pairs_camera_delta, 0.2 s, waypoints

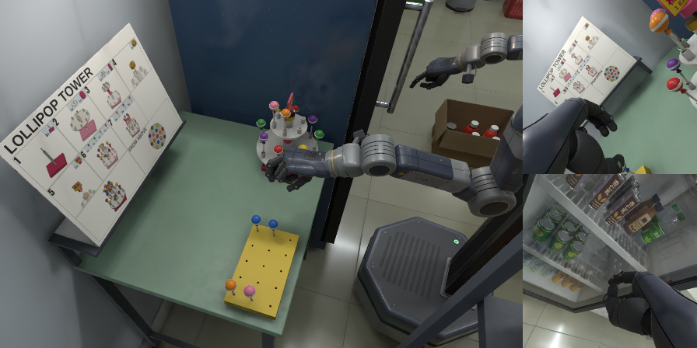R 591 -296 1257, 12 48 87, -85 -40 34, 0, tips 33 78 95, 29 110 122, 6 40 64, -10 37 59, -22 38 55. L 51 17 870, -46 60 65, 84 54 10, 34, tips 15 -23 124, 24 -71 125, 6 -72 125, -10 -40 66, -22 -39 60. Base. Camera 1652, -1 -63 -78

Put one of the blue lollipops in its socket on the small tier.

R: position x=+0 y=+0 z=+0 thumb thumb_x=+0 thumb_y=+0 thumb_z=+0 index index_x=-1 index_y=-1 index_z=+0 middle middle_x=+0 middle_y=+0 middle_z=+0 ring ring_x=+0 ring_y=+0 ring_z=+0 little little_x=+0 little_y=+0 little_z=+0 | L: position x=-6 y=+54 z=-5 rotation rx=-2.9 ry=+0.5 rz=+7.4 thumb thumb_x=+0 thumb_y=+0 thumb_z=+0 ring ring_x=+0 ring_y=+0 ring_z=+0 little little_x=+0 little_y=+0 little_z=+0 | base forward=+0 left=+0 turn_left=+0.0
